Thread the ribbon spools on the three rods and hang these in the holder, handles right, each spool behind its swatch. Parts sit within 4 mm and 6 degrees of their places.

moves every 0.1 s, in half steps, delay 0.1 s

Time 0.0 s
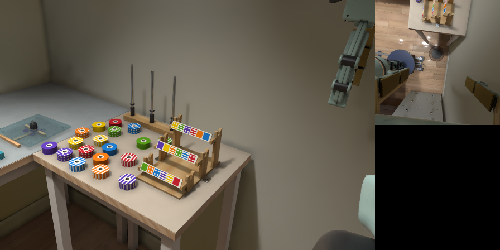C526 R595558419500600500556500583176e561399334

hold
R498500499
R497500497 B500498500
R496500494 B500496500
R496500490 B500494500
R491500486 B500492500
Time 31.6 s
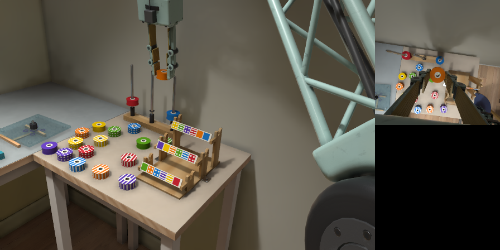C526 R487578514507599511584500445049e512437406

R540498546
R526500527
R511502511
hold
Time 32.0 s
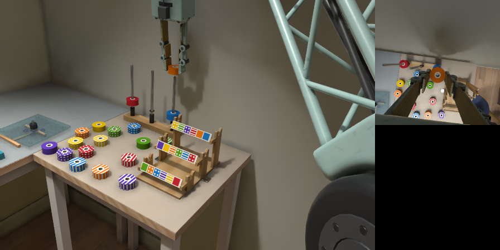C526 R495577523507599510584500445049e517441412

hold
hold
R498508499
R497516501
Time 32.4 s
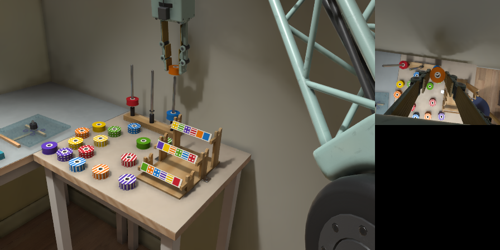C526 R495577523507599511584500445049e517441411

R499522502
R500522500
R500522500
R500528500
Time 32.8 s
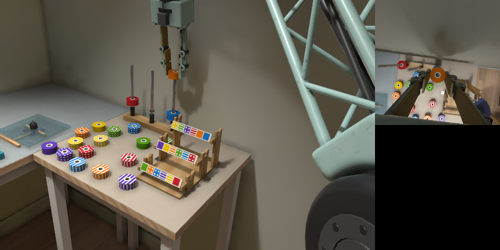C526 R495582523508599511584500445049e517443413

R500544500
R500560500
R500574500
R500578500
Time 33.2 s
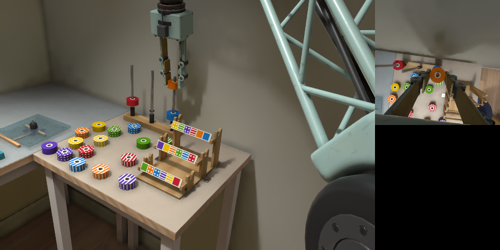C526 R494593523508599511583500445049e516447416

R500578500
R500576500
R501564498
R500548500
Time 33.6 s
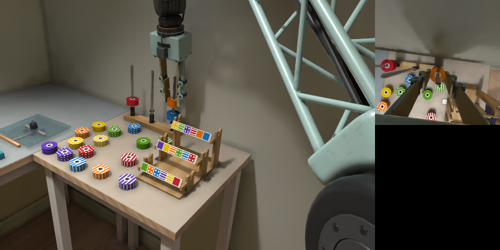C526 R495610523508599511584499445049e514455422

R500530500
R500520500
hold
hold
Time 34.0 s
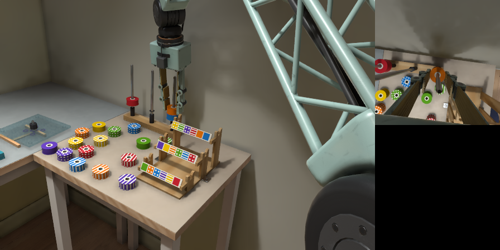C526 R495616523508599511584500445049e513459424

hold
hold
R500500500500500500515
hold
hold
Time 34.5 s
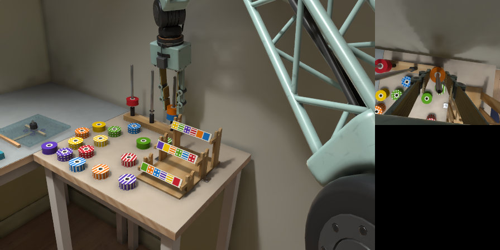C526 R495616523508599511584500445049e513459424

hold
hold
hold
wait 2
R494500489
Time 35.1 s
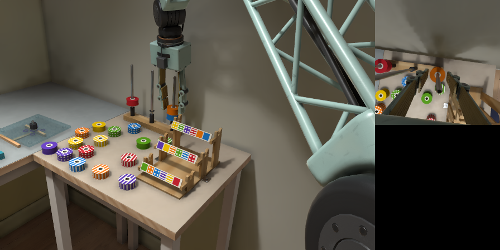C526 R495616523508599511584500445064e513459424

R485500477
R471500458
R460500439500500500496
R449504424497500501500
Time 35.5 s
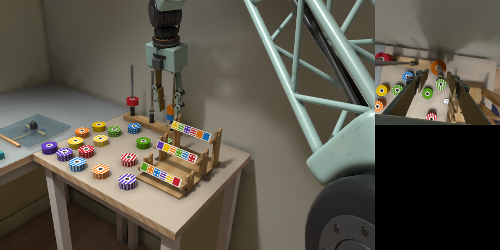C526 R490616516507599512584500445064e511456422

R445508416494500504500
R446516414492500503500
R446520414490500503500
R444522413490500504500
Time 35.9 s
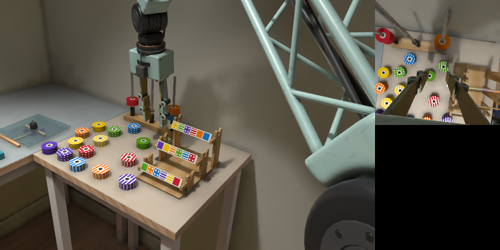C526 R478618498506599510584501445060e504450414

R446524414491500505500
R448524415491500505500
R448526419490500504500
R461540437490500504500
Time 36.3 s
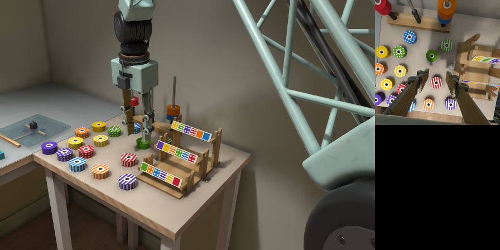C526 R467623479503600505583500445060e496447409

R472550457491500505500
R487546478
R495532491494500504500
R498516499
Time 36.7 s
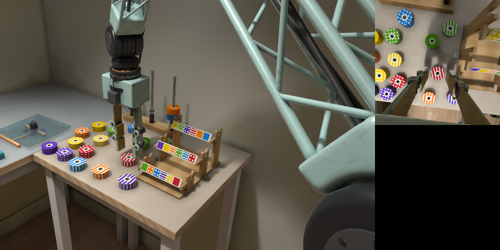C526 R461633471501600501584500445060e491451409

hold
hold
hold
R500506500
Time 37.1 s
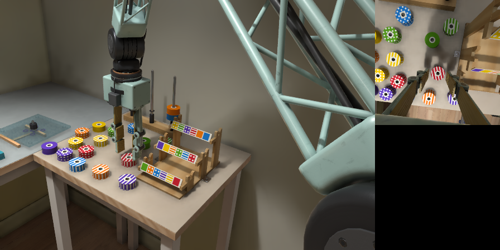C526 R461634471500600500583500445060e491453411

R500514500
R500524500
R502526501
R502522501
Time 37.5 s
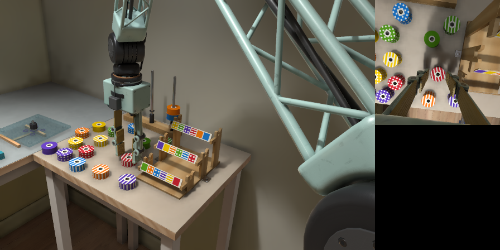C526 R461638471500600499583500445060e491455412

R500516500
hold
hold
R501500498
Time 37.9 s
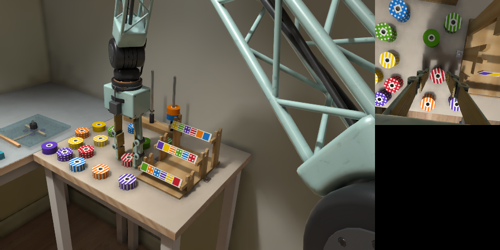C526 R461641471500600500583500445060e490457414

R500502500500500500487
hold
hold
hold
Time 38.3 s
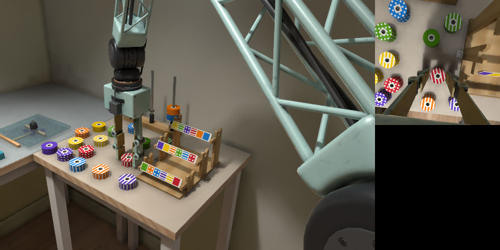C526 R461641471500600500583500445053e490457414

hold
hold
R500500500500500500496
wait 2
R500486500
R500470500
R501442498
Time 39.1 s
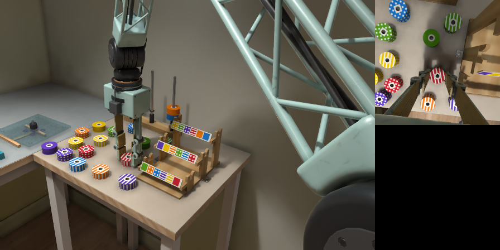C526 R461640471500600500583500445050e490457413

R501420503
R508402512
R517400528
R528410543
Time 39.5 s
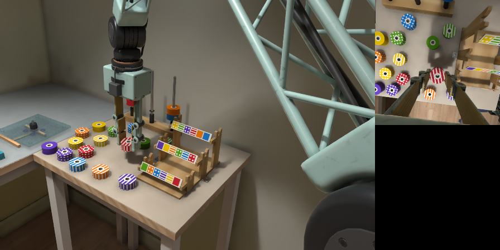C526 R462623472500600501583501445050e494446407

R537418558
R542426568
R545428572
R545430572
